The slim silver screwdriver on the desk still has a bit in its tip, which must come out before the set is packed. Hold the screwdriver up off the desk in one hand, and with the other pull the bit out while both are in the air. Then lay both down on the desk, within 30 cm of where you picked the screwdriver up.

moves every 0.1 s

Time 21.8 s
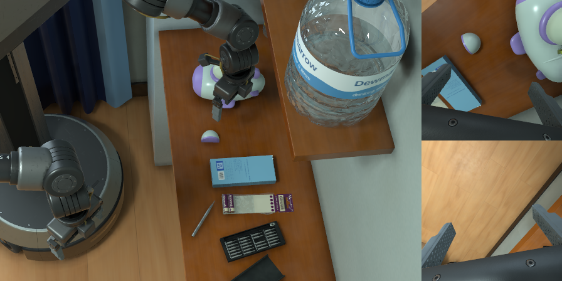C562 R451868385500600500561500579110e393780383 L538890486500600500561500579110e486784491

R500500500500500500460 L500500500500500500460
R503502502500498499460 L501500496498501500460
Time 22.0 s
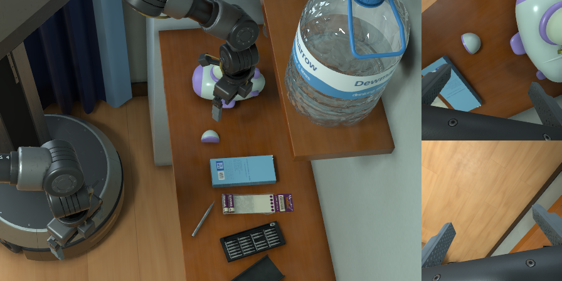C562 R451868385500600500561500579105e393780383 L538890485500600500561500579103e486784491

R508504504500495498460 L502501490495502500460
R517509508500490496460 L504503480490504500460
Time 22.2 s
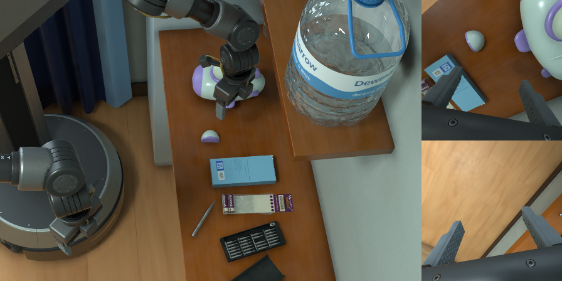C562 R453869386502600500558499582076e393781383 L538890483500600496563503578074e487784491

R527514511500485494471 L506505469484506500460e509512502
R537519516499479492500 L509507457478509499460e512520502
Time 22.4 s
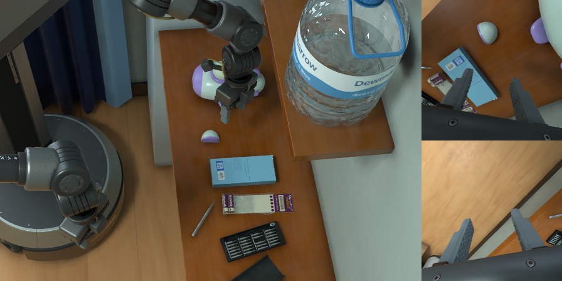C562 R459872388506600500548497588054e396783383 L539891476499599484567513574045e489786492

R545523519499474491500 L511508447473512498469e516529503
R550526522499471490500 L513507441470514497500e520535506
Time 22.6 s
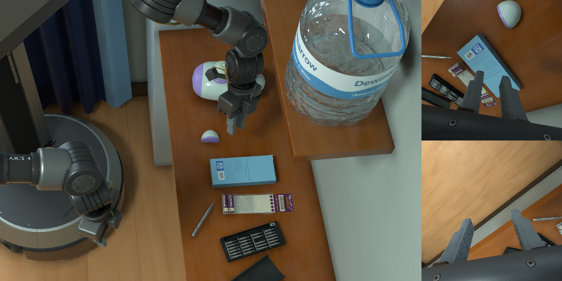C562 R469877392512599502529495595054e401786385 L541893464498594465573525563021e491791492

R551527522500470489500 L513507440469516496500e521544508
R550526522500471488500 L513506441469516494500e521547511
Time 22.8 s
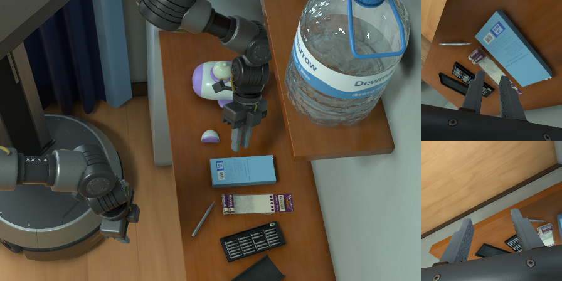C562 R479883396519598505508493599054e407790387 L544894452495585447580535549022e496800494

R550526523500471488500e514514507 L511505442469517492500e521552514
R550525523499470488500e529523517 L510503446470517490500e519554518
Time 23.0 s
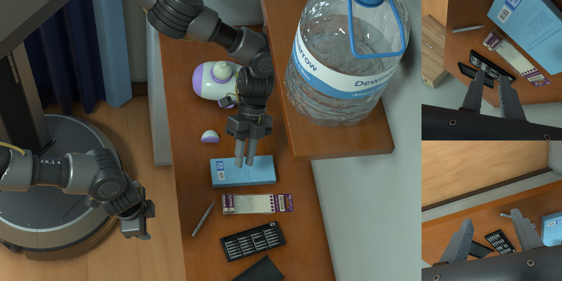C562 R489888401526596509488494599054e413794390 L546895440492572431587539531022e500810496

R550526524499470489500e532528521 L508503451471517488500e520557524
R551526525500470489500e532531524 L507502462476515488500e517549525
